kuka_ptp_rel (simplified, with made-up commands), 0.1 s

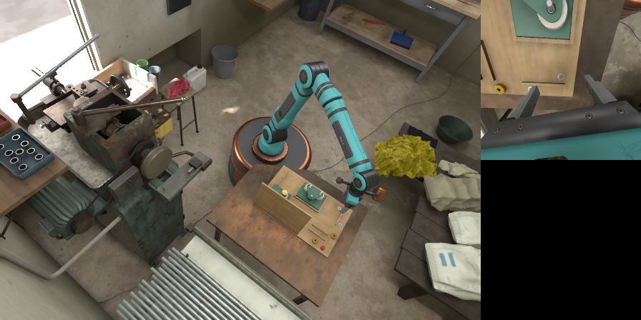R joints -58 8 100 0 72 -48, 415 559 875, -1 0 -100, -96 -27 1, 88. Base. Camera 1303 383 2077, -52 -25 -82, -58 80 13

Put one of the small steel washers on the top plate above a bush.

PTP_REL {A1 0.03, A2 0.27, A3 0.68, A4 0.18, A5 -0.89, A6 1.26}
